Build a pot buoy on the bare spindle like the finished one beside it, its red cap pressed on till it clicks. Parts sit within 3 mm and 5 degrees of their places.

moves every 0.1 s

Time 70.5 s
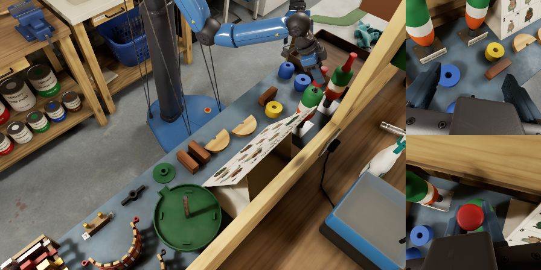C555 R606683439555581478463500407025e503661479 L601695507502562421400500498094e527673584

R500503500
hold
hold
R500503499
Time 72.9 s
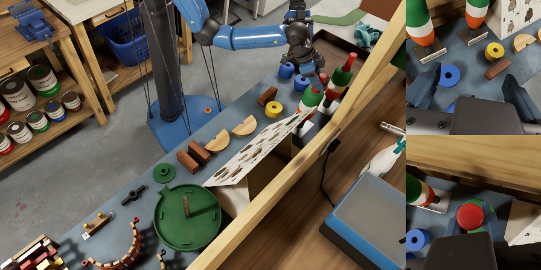C555 R608691438556580478463500407025e502662480 L601695507502562421400500498094e527673584

hold
hold
R499501500
R499504501500500501525
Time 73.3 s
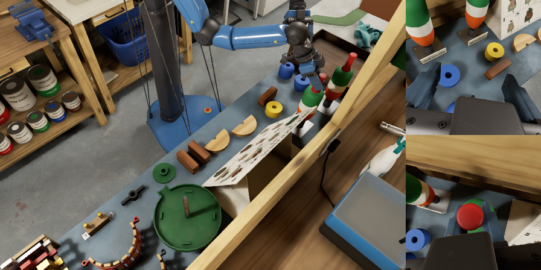C555 R607691438556580478463500407025e502662480 L601695507502562421400500498094e527673584

hold
hold
hold
hold
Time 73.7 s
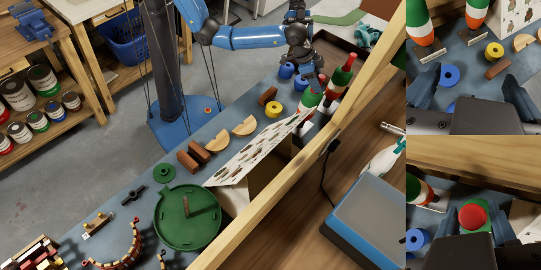C555 R607692438555580478463500407051e502662480 L601695507502562421400500498094e527673584

hold
R499500500500500500540
R494498502500500500540
R487495505500500500530
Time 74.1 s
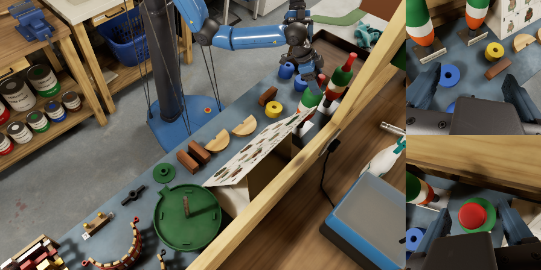C555 R606691439555580478463500407079e501662480 L601695507502562421400500498094e527673584

R478491509
R471488512
R468488512
R470489511
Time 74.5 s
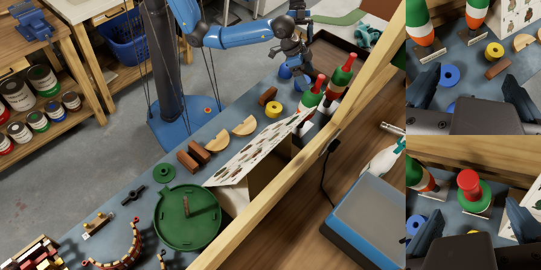C555 R597687443555580478463500407094e492667484 L601695507502562421400500498094e527673584

R477491509
R486494506
R494498503
R498500501
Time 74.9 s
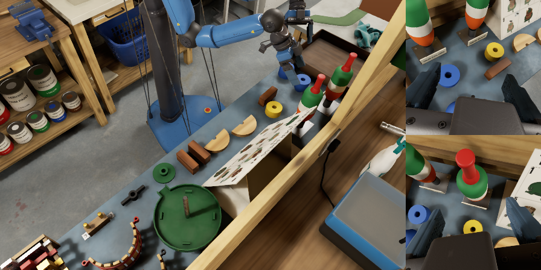C555 R588684446555580478463500407094e487669486 L601695507502562421400500498094e527673584

hold
hold
hold
hold
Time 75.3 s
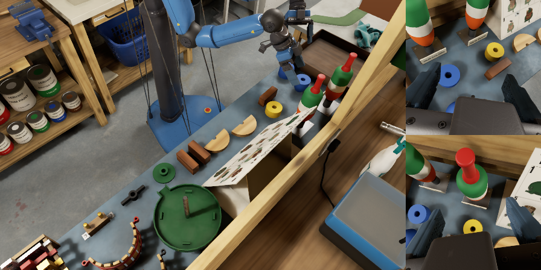C555 R587684446555580478463500407094e487669486 L601695507502562421400500498094e527673584

hold
hold
hold
hold
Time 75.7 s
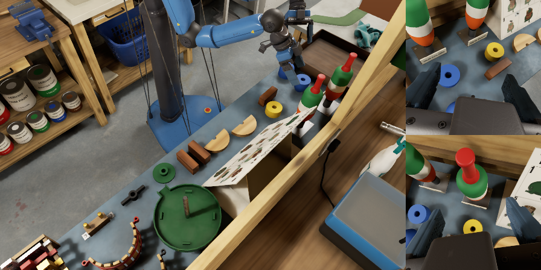C555 R588684446555580478463500407094e487669486 L601695507502562421400500498094e527673584

done
